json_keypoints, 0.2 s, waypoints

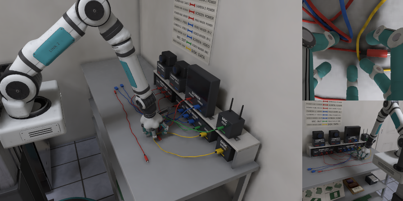R 563 -10 25, 25 18 -95, -78 -55 -31, 39, tips 0 -44 147, 42 -14 147, 11 16 146, -12 15 147, -42 -14 147. Base. Camera 206 -791 755, 34 78 -53, 92 -40 0
{"arm": {"points": [532.2, -31.2, 139.0, 585.4, 6.1, 34.0, 539.7, -25.9, 15.8], "thumb": [0.0, -43.7, 146.7], "index": [41.6, -13.8, 146.8], "middle": [11.1, 15.6, 146.4], "ring": [-11.8, 15.0, 146.6], "little": [-42.0, -13.6, 146.8]}, "base": [0.0, 0.0, 0.000]}

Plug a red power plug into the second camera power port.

{"arm": {"points": [531.8, -32.8, 155.8, 584.3, 5.0, 50.6, 538.8, -27.4, 32.6], "thumb": [0.0, -43.9, 146.7], "index": [41.6, -13.9, 146.8], "middle": [11.0, 15.5, 146.4], "ring": [-12.0, 14.7, 146.4], "little": [-40.5, -12.7, 146.6]}, "base": [0.2, -0.7, 0.000]}
